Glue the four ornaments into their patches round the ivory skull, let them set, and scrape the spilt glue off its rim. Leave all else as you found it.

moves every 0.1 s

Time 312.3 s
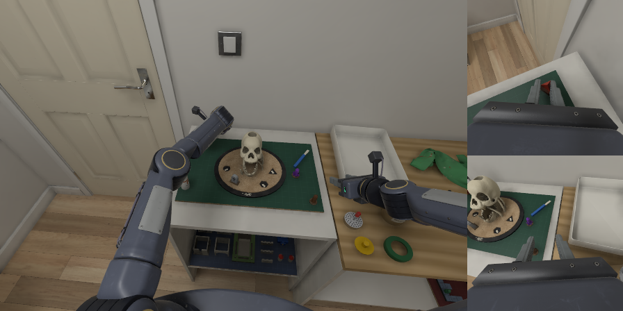C548 R585650359486567573598500518044e611556262 L459677432448578534555500583018e459617340 E506548

L499496499
L500491498
L505484495
L511479491499502500500
L519476484498503500500
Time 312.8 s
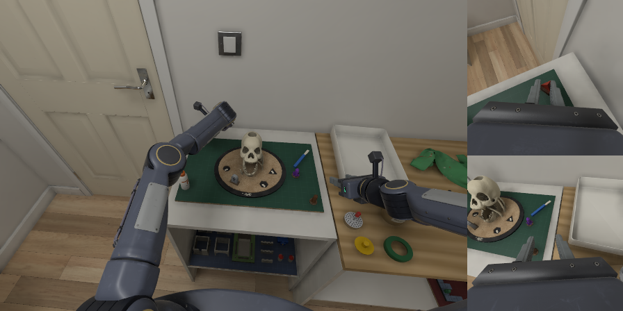C548 R585650359486567573598500518044e611556262 L463670429449578535557501582018e457612340 E506548

L525475477497504500500
L529478471496505500500
L531481465496506500500
L530485462496507500500
L528488460497507500500
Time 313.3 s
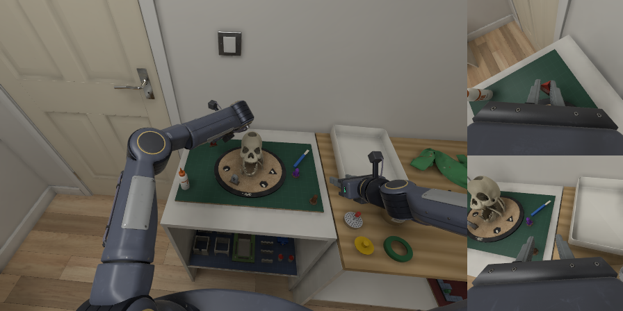C548 R585650359486567573598500518044e611556262 L479660412452580536566506575018e451599339 E506548

L528491458497507500500
L528494457497507500500
L528496458498507500500
L529498459499507500500
L531501461499507500500e509499500
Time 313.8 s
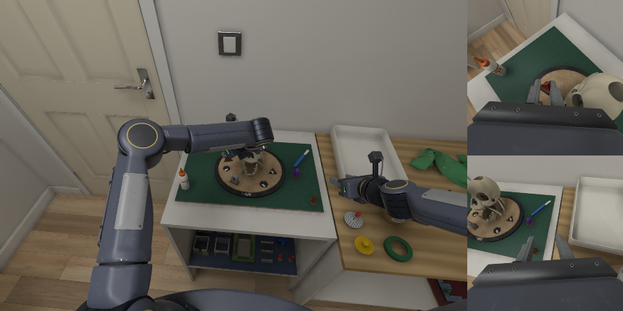C548 R585650359486567573598500518044e611556262 L494657392457581539575508566018e450590337 E506548

L533504462499508500500
L535507468500509499500
L539510472501510499500
L540514484503510499500
L541517495504509498500
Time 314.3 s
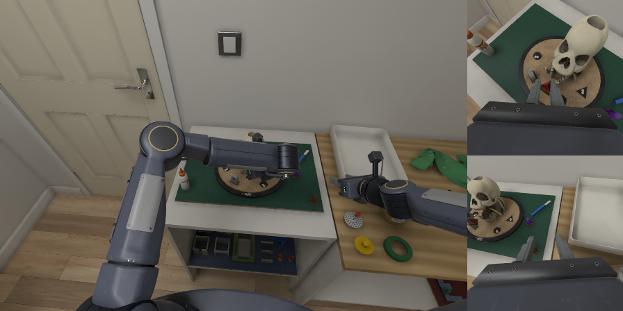C548 R585650359487567573598500518044e611556262 L514662377465581547585507552018e461592337 E506548

L537516506504508497500
L531515511504507497500
R499499499 L521511511504505498500
L511506509
L504501504501501499500
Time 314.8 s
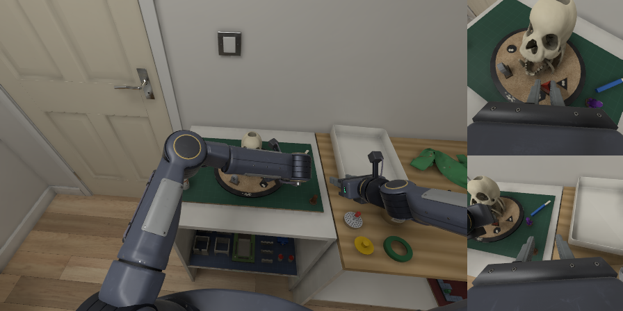C548 R585650359486567573598500518044e611556262 L529670381473578556590501543018e472598337 E506548

hold
hold
hold
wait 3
L502500502
L505501506
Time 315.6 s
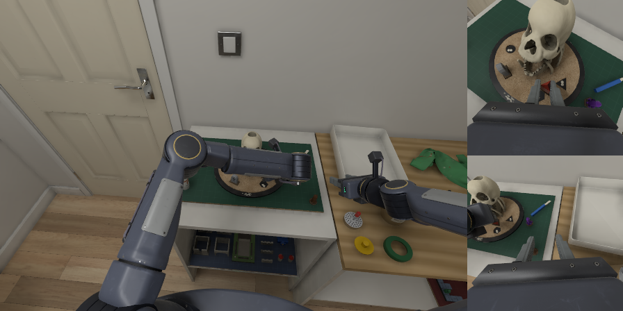C548 R585650359486567573598500518044e611556262 L530669382473578556590500543018e472599337 E506548

L510502511
L514502515501500500500
L515503516
L512504513
L508505509
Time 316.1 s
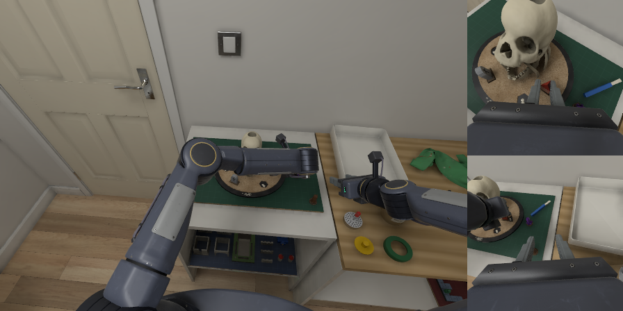C548 R585650359487567573598500518044e611556262 L536671389473578556590501543018e481603335 E506548

L505505504
L502504501
L499503500
L499503499
L500502498
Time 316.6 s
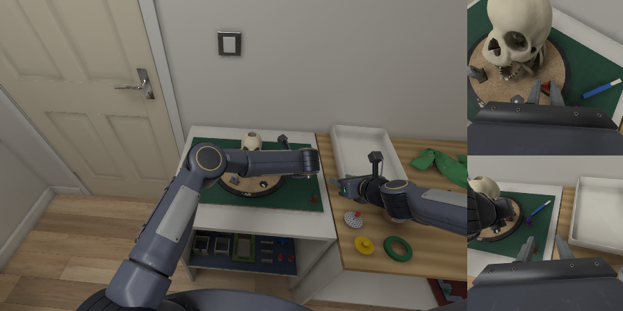C548 R585650359486567573598500518044e611556262 L538674391473578556590500543018e483606335 E506548

L500501499
L500500501
L499500501
L497500501
L497500500
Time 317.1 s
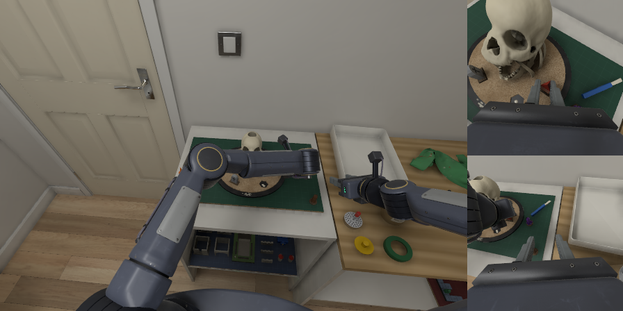C548 R585650359486567573598500518044e611556262 L538675391473578556590501543018e483606335 E506548

L497500498
L499501498
L500501499
hold
L500500500
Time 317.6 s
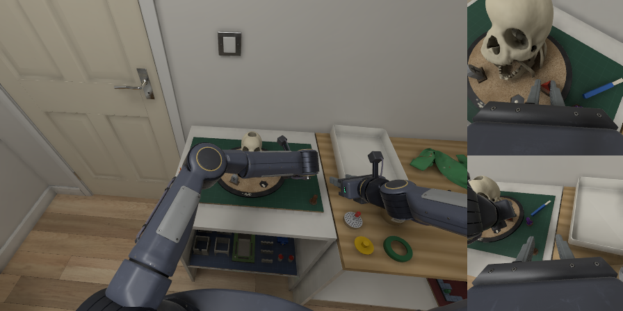C548 R585650359486567573598500518044e611556262 L538675391473578556590500543018e483606335 E506548

hold
hold
L499500499500500500517
hold
hold
hold
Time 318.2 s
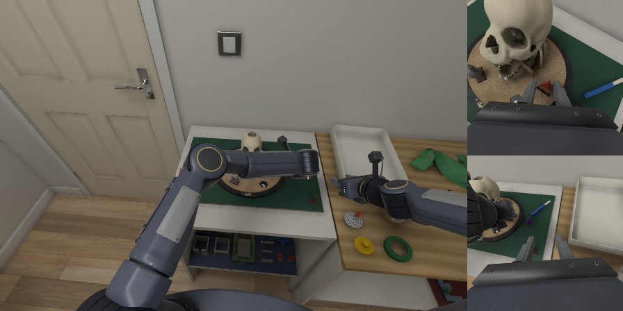C548 R585650359486567573598500518044e611556262 L538675391473578556590501543035e483606335 E506548

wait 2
L500497498
L501493497
L502487493
R499500499 L502482490500500500509
R496503498500502500500 L499476488501502500500
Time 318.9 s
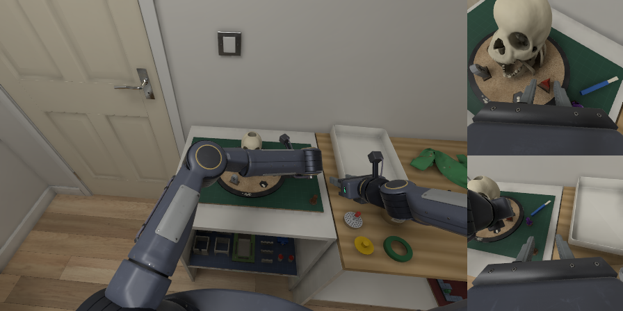C548 R585650359486567573598500518044e611556262 L539672389473578556590501543035e483603334 E506548

R492509496500505500494 L493472487501504500500e482484503
R486518493499511500500 L483472488501507500500e471480505
R481525491497515500500 L473474488502509501500
R478528489496517500500 L465476490502511501500
R479528488495517500500 L460478492502513501500
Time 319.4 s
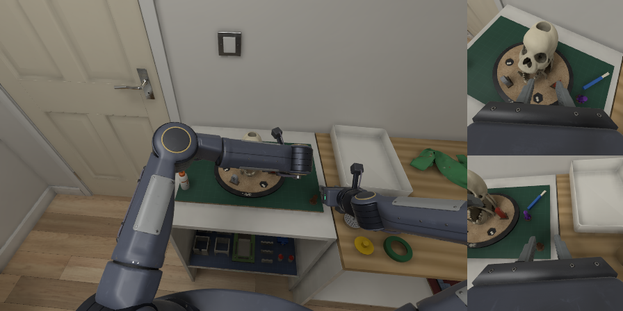C548 R577661355502570572600501496038e613563275 L529656382481576562596500529044e465590336 E506548

R485520490495513500500 L458480494502512501500
R490512493497508499500 L457482495502511501500
R495505496 L455484495502511500500e444482487
L455486496502511500500e444485483
L454488497502510500500e445485478
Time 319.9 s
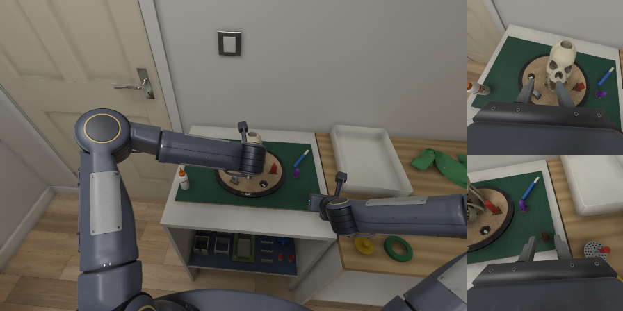C548 R573668352512573567598500483038e612568284 L505647380495573568600501506044e434578329 E506548

L455491497501509500500e449486474
L453494497501509500500e448486469
L453495497502509499500e453489466
L452498496502509499500
L453500495502509500500
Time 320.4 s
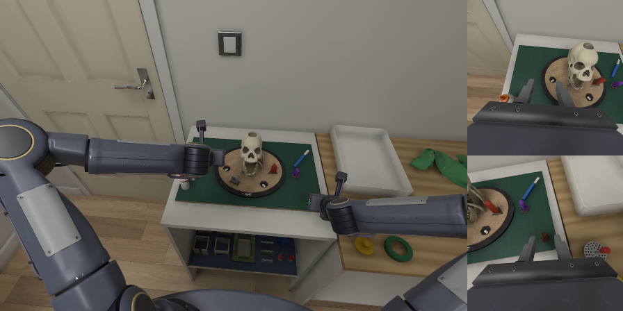C548 R573668353512573567599500483038e613569285 L480644378508571570599500489044e408571311 E506548

L454502493502508500500
L454504492502508499500
L455507491502508499500e474495458
L456508490502508500500e478497461
L461508489501507500500e484497466
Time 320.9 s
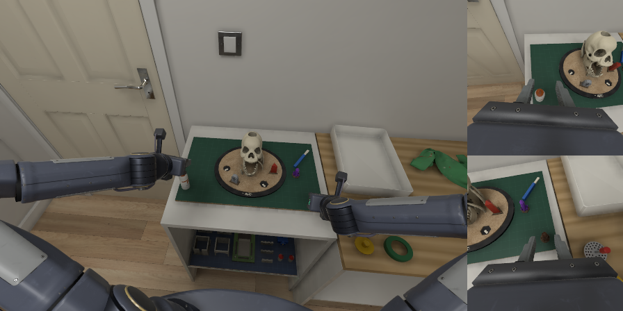C548 R573667353512573567599500483038e613568285 L455647374520568571596500473044e393566288 E506548

L467507490501506500500e489497473
L477506493501504500500e494499483
L486504496501502500500e497500491
L494501498
hold
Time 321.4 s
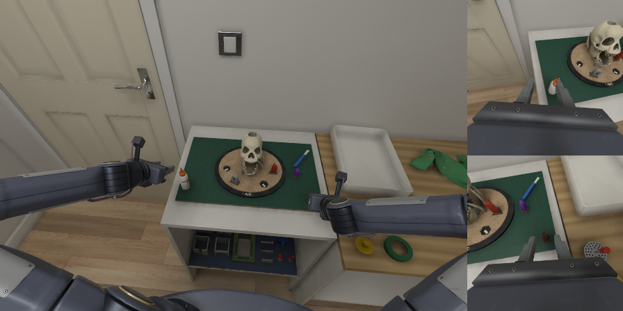C548 R573667353512573567599500483038e613569285 L444650371525567570594500467044e390565279 E506548

hold
hold
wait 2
L502500499
hold
hold
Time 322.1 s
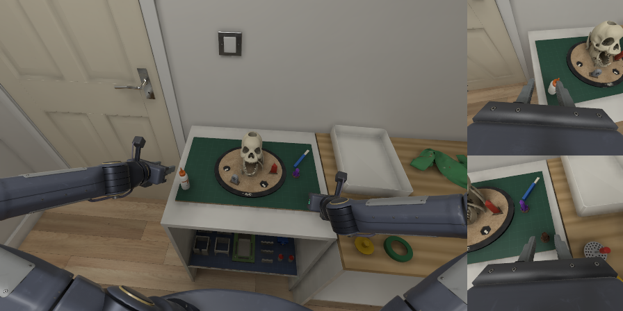C548 R573667353512573567599500483038e613569285 L444650371525567570594500467044e390566279 E506548

hold
R500502500
R500506502
R501511506 L500499500
R501515508500500500488
R501517509 L500499499
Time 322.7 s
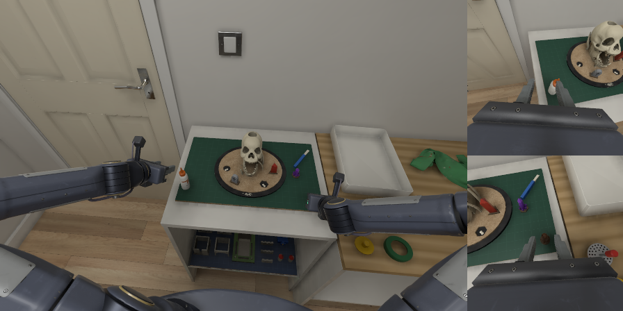C548 R573672355512573567598500483038e614574289 L444650371525567570594500467044e390566279 E506548

R501516509
R501513508
R501510507
R501506505
R500503502
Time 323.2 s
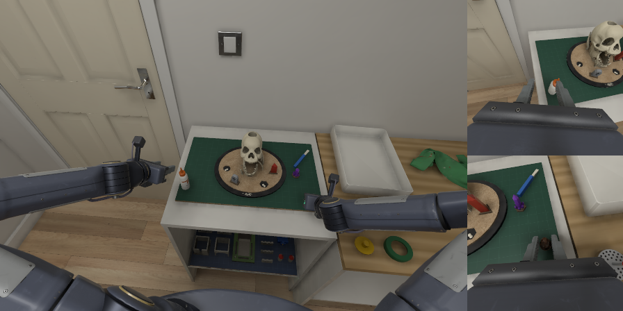C548 R574679360512573567598500483026e615581293 L444650371525567570594500467044e390566279 E506548

R500501500
hold
hold
R500499499500500500474
hold
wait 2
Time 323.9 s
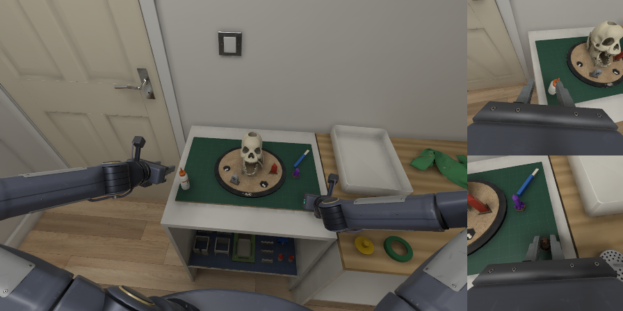C548 R574680360512573567598500483014e615581294 L444650371525567570594500467044e390566279 E506548

hold
hold
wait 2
R500496499
R499493500
R494490500499499501500
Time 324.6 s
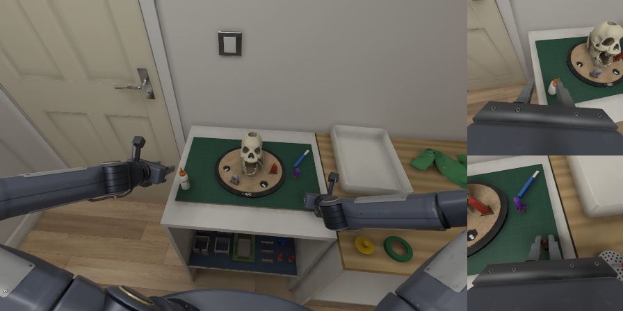C548 R573678360512573567599500483013e615580293 L444650371525567570594500467044e390566279 E506548

R486490500498499501500
R475491501497498501500
R465493502497497502500
R458496503497497503500
R453498503497497503500
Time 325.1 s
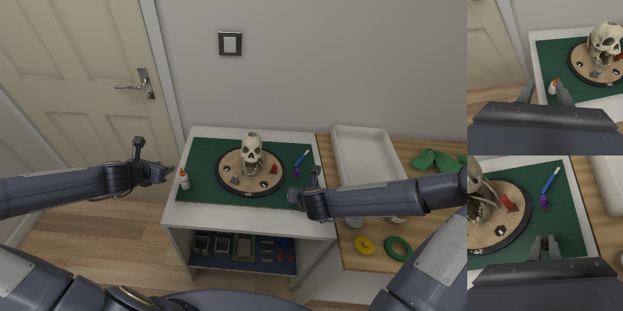C548 R558674361507577564599502487013e607577299 L444650371525567570594500467044e390566279 E506548

R450497503497497503500
R451496503498497503500e477508524
R452495504499498503500
R453495504499499503500
R452494505500499503500
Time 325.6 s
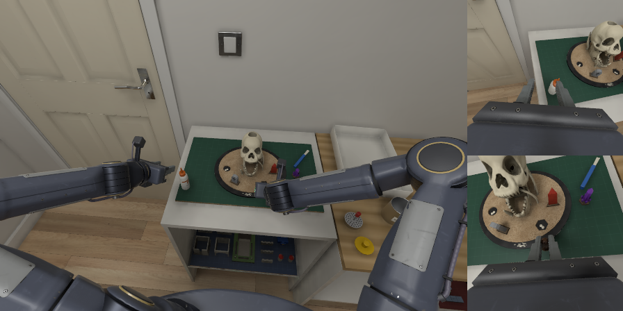C548 R529672364500580561599508491013e593580313 L444650371525567570594500467044e390566279 E506548

R452493506501499503500
R452492507501499503500
R453492508501500502500
R454493511502501501500
R456495514502501500500e462512515
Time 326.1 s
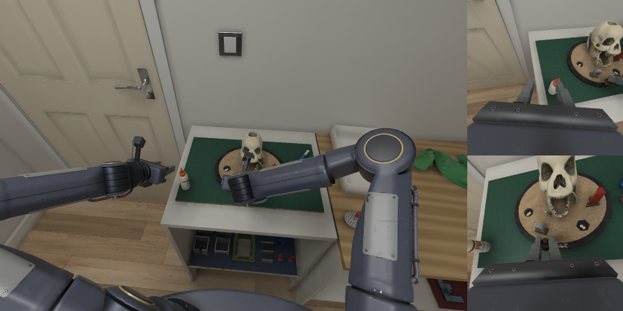C548 R502669369497578562599511491013e574583322 L444650371525567570594500467044e390566279 E506548

R463498519503501498500e463514513
R472501524504502496500
R483504525504502494500
R492506523504502493500
R499506518503502495500
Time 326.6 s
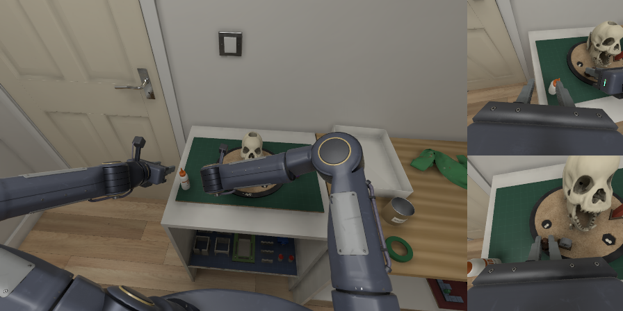C548 R491671381506575566599503488013e555590327 L445650371525567570594500467044e390566279 E506548

R503504511502501497500
R504501505501501498500
hold
hold
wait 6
R502499499
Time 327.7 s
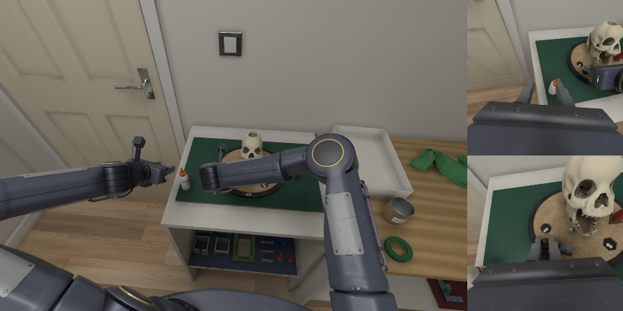C548 R492672384510573567599500486013e553592327 L445650371525567570594500467044e390566279 E506548

hold
hold
hold
R502500503
R503501508
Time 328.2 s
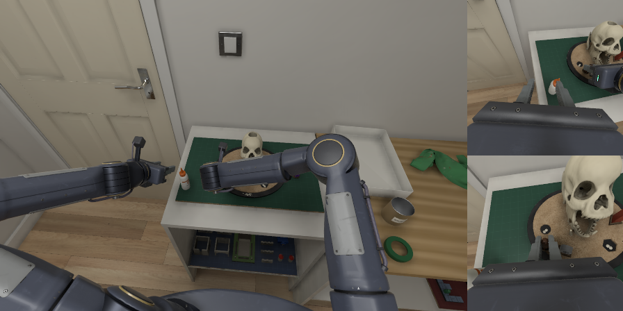C548 R492672385510573567599499486013e553592328 L445650371525567570594500467044e390566279 E506548

R504502514
R505502520
R506503521
R505504518
R503505511
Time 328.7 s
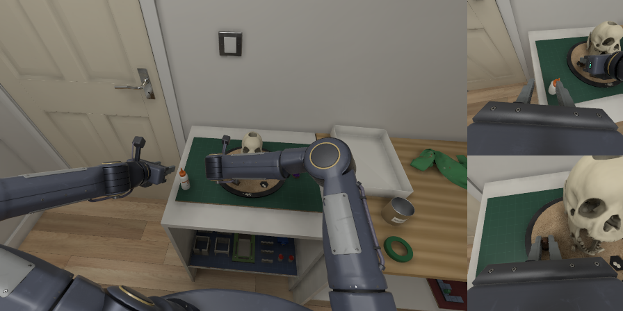C548 R494675395510573567599499486013e553595328 L445650370525567570594500467044e390566279 E506548

R502505506
R501504502
R501503499
R500502498
R501502497
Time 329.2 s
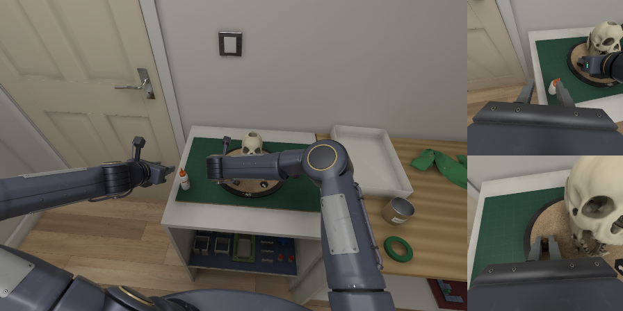C548 R495677396510573567599500486013e553598329 L445650370525567570594500467044e390566279 E506548

R502501498
R503501500
R502501501
R501501502
R500500501
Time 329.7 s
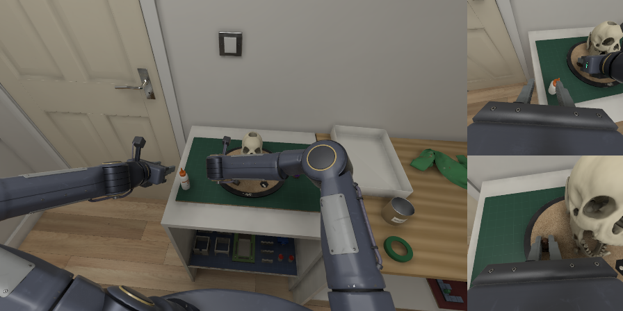C548 R494677397510573567599499486013e553598329 L445650371525567570594500467044e390566279 E506548

R500500499
R501502499
R502503499
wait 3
R502501499500500500517
hold
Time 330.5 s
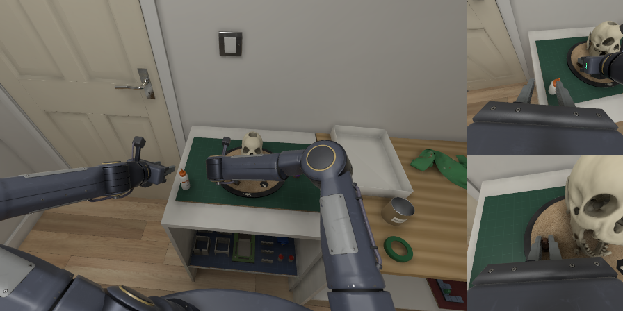C548 R494678397510573568599500486013e552598329 L445650371525567570594500467044e390566279 E506548

hold
hold
hold
hold
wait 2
R501496498
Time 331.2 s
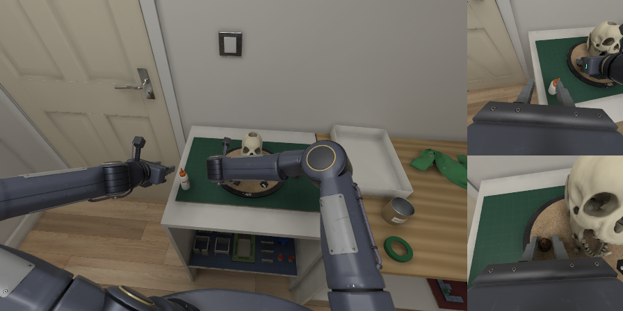C548 R495678396510573567599499486030e553598329 L445650370525567570594500467044e390566279 E506548

R500493496
R500486492
R500480488500500500508
R503473484499499501500
R508469482497498502500
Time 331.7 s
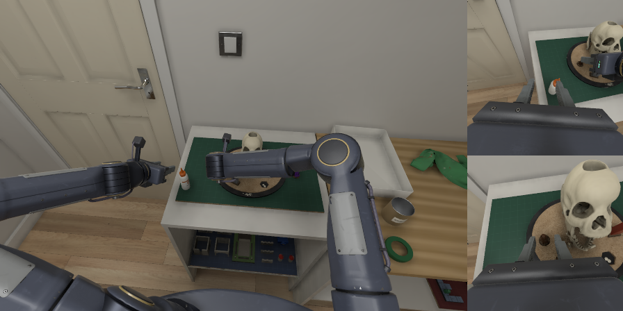C548 R495668391508574567599500488038e556591327 L445650370525567570594500467044e390566279 E506548

R519468483496496502500
R528470483496494502500e541477486
R536478486496493502500e547482483
R544484489496492501500e550484479
R547492492497491501500
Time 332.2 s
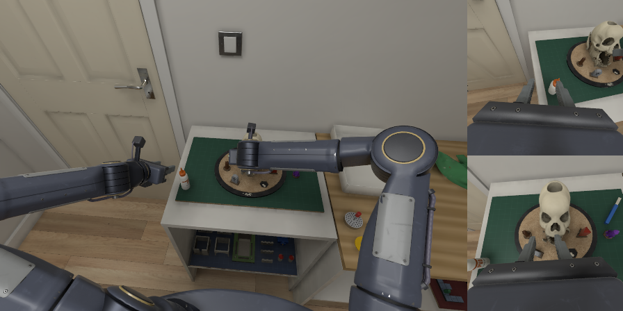C548 R513655384498579562600503500038e578579319 L444650371525567570594500467044e390566279 E506548

R550497494499490500500
R550502496500491500500
R550505498501491499500
R548508499502491499500
R549511500502491499500e533504476
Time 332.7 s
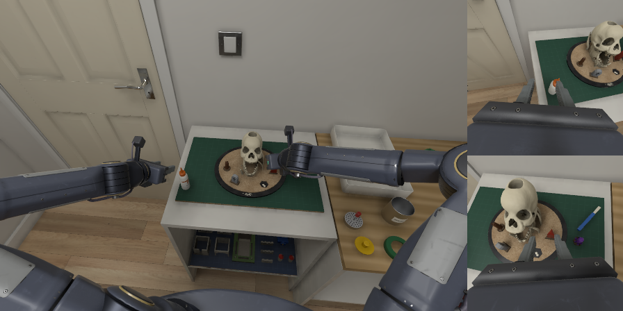C548 R540658383487578561598502518038e600575305 L444650371525567570594500467044e390566279 E506548

R549513500503491499500e531507477
R547514500503491500500e527507478
R541513499503492500500e522507481
R536511500504494500500
R525508499503496501500
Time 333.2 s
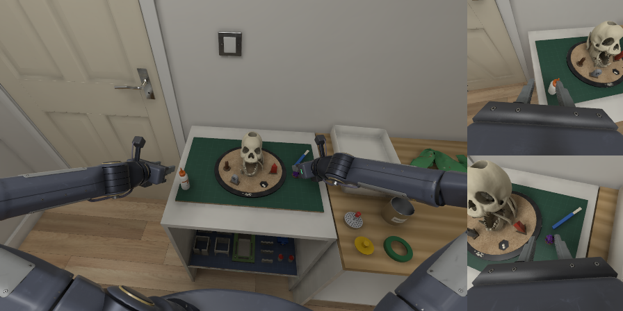C548 R561665383479575563595500531038e614579293 L444650371525567570594500467044e390566279 E506548

R514505499502497501500
R506501499
hold
hold
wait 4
R499500499
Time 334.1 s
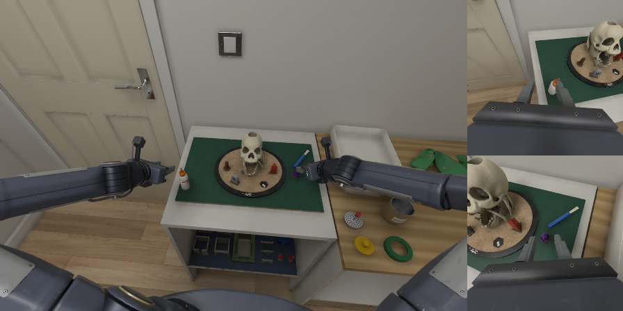C548 R565666383477573564594500534038e615579292 L444650371525567570594500467044e390566279 E506548

hold
hold
hold
R499502500
R498505502
R497511505
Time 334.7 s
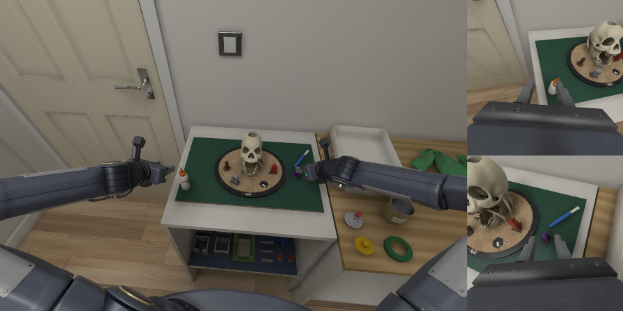C548 R565667384477573564594500534038e616581293 L444650371525567570594500467044e390566279 E506548

R496515507500500500486
R495516508
R495515509
R496514508
R497510506
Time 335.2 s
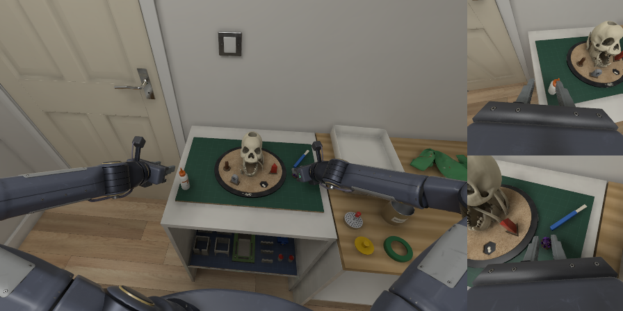C548 R562676389477573564594500534024e615590299 L444650371525567570594500467044e390566279 E506548

R498506503
R499503502
hold
hold
R500499499500500500476
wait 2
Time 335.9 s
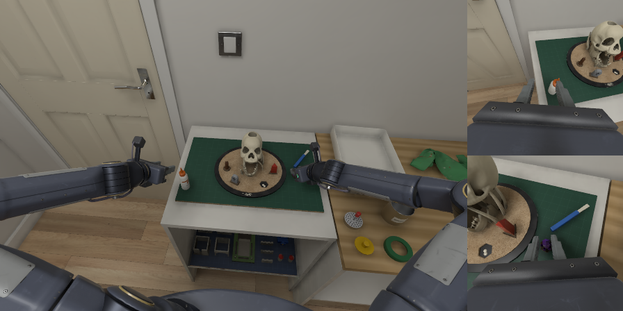C548 R561678390477573564594500534024e615592300 L444650371525567570594500467044e390566279 E506548

hold
hold
hold
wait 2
R500496499
R499493499
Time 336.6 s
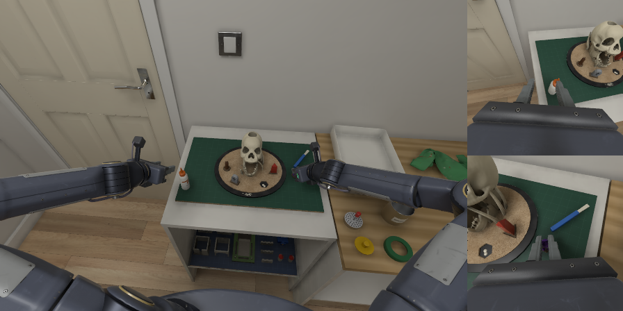C548 R562678390477573564594500534012e615591300 L444650371525567570594500467044e390566279 E506548

R495489495
R490487491500499500500
R482487485500498500500
R474489480500497500500
R472492479500496500500
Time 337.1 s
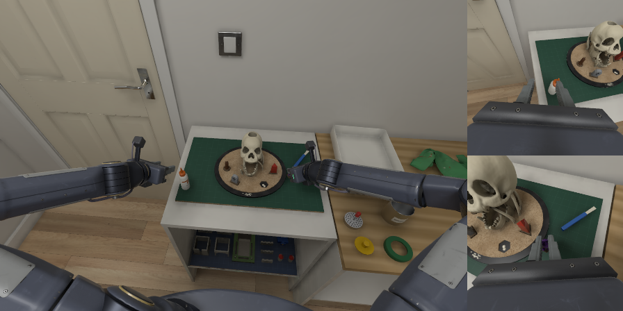C548 R555672385476574563593500536012e614587299 L444650371525567570594500467044e390566279 E506548

R474496480500495500500
R480498485500496500500
R488499490500497500500
R494499495
Re502504500
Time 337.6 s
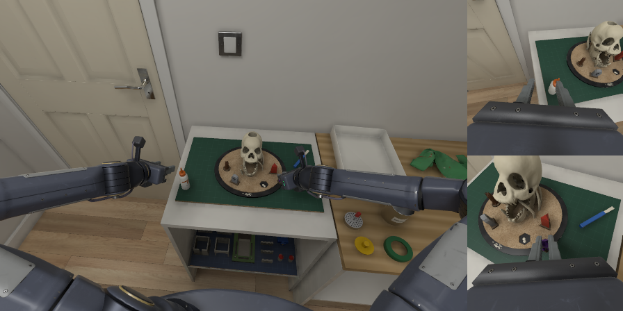C548 R545671377472574561591500542012e614587299 L444650371525567570594500467044e390566279 E506548

hold
hold
hold
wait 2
R495500499
R489500499
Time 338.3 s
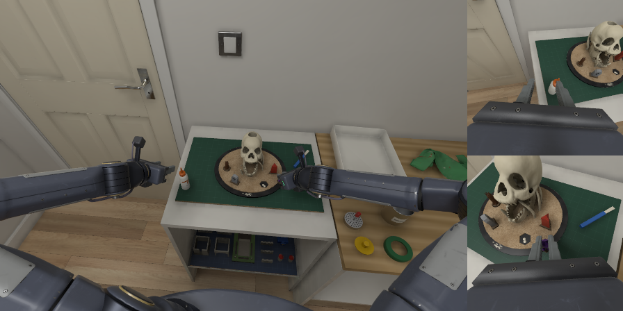C548 R544671377472574561591500542012e614589299 L444650371525567570594500467044e390566279 E506548

R480501499
R475502499
R474503499
R477504499
R484505499
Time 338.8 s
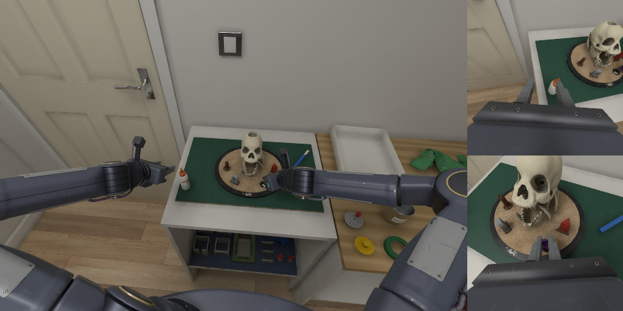C548 R531673377472574561591500542012e609594307 L444650371525567570594500467044e390566279 E506548

R490506499
R496505499
R499504499
R501503498
R502502498
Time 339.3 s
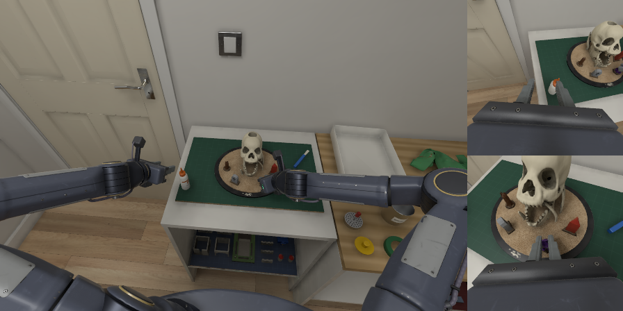C548 R529675377471574561591500542012e608597309 L444650371525567570594500467044e390566279 E506548

R502501499
R501501501
R500500501
R498499500
R497499499
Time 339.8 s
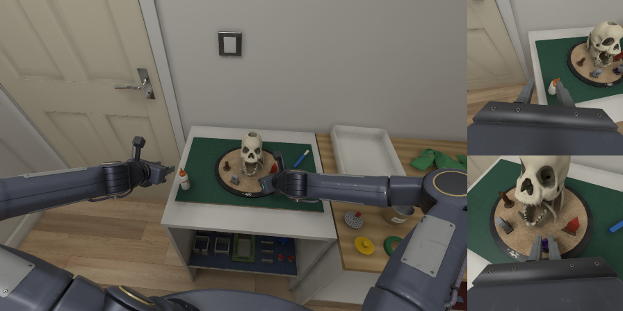C548 R529676378471574561591500542012e608598309 L444650371525567570594500467044e390566279 E506548

R498499498
R499500498
R500501498
R500502499500499501500
R500501499
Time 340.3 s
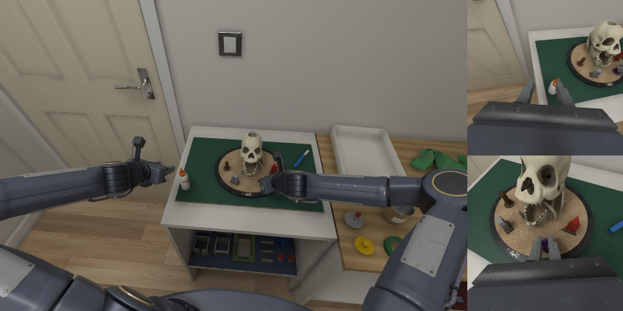C548 R529676377472573562591499542012e608598309 L444650371525567570594500467044e390566279 E506548

hold
hold
R500501499500500500517
hold
hold
